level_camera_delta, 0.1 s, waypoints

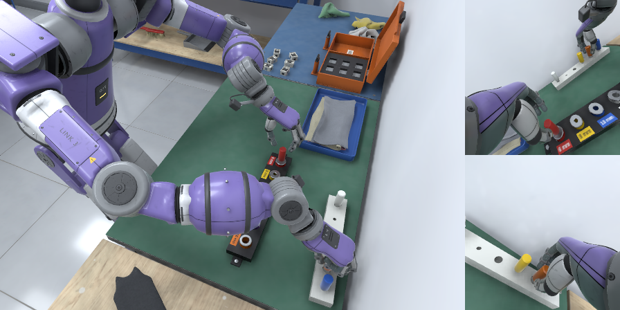R 212 674 309, 6 100 -3, 92 -7 -39, 19, tips 15 31 124, 24 65 125, 6 66 125, -10 41 65. L 140 631 633, 10 99 -5, -91 11 39, 35, tips 15 -22 124, 24 -72 125, 6 -72 125, -10 -40 66. Base. Camera 731, 0 73 68, 100 0 0

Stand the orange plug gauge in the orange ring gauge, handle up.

R500501500500500500495t500504499i500497500m500497499r500499501 L500500500500500501499t500499500i500501500m500501500r500500499 B500501500
